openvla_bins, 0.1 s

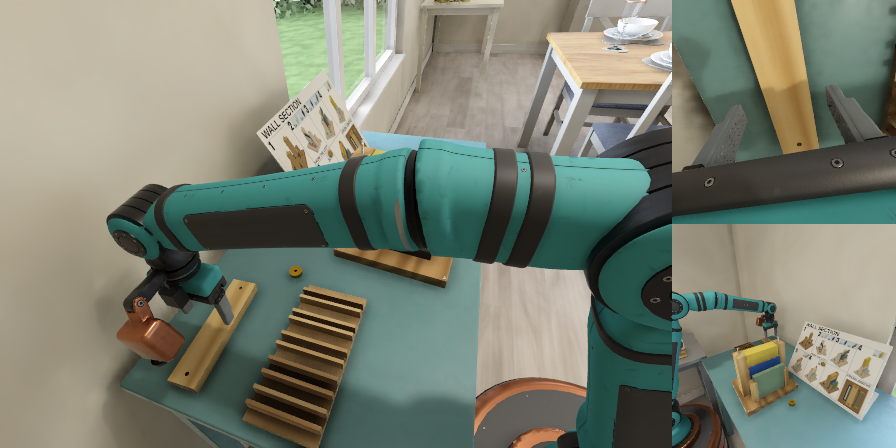R -240 162 605, 7 74 67, 95 15 -27, 80. Camera 581, -7 -74 -67

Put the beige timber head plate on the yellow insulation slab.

129 135 134 128 127 127 184
